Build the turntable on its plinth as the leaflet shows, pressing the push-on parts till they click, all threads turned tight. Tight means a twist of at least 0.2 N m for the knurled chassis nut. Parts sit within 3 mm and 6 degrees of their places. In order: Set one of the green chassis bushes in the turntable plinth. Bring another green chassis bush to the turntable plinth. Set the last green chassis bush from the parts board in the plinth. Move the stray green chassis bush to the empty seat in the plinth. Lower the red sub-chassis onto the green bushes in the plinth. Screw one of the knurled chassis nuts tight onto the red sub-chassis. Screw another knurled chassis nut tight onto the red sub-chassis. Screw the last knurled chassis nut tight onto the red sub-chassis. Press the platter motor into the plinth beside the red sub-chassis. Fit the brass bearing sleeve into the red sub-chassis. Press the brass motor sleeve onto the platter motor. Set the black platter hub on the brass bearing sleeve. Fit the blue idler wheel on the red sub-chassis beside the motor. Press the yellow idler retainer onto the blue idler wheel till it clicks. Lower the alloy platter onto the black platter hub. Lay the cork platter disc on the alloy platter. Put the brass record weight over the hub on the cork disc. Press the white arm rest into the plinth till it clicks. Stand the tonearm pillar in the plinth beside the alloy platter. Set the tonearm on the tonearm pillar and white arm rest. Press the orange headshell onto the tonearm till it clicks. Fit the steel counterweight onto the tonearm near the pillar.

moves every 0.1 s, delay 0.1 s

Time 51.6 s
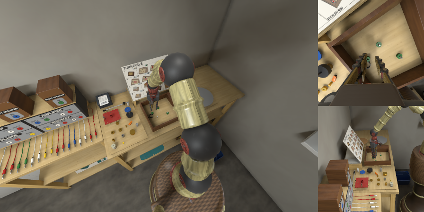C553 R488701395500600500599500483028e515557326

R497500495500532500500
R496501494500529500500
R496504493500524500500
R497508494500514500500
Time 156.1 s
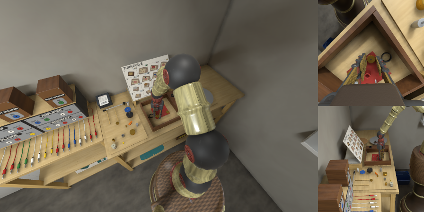C553 R496707380500600500402500518031e518555320

hold
hold
hold
hold
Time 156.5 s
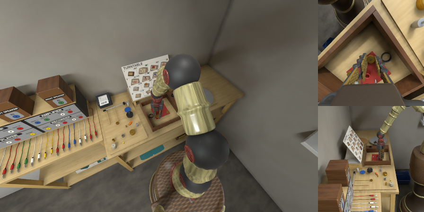C553 R496708380500600500402500518026e519555320

R501498499500500500494
hold
R501498499500512500500
R501499499500534500500
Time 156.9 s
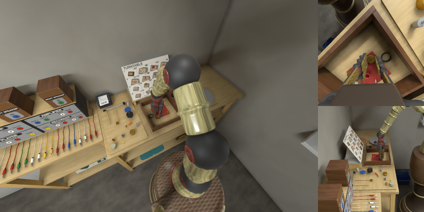C553 R496708380500600500402500521025e518555320

R501499499500550500500
R501499499500555500500
R501499499500555500500
R501499499500555500500
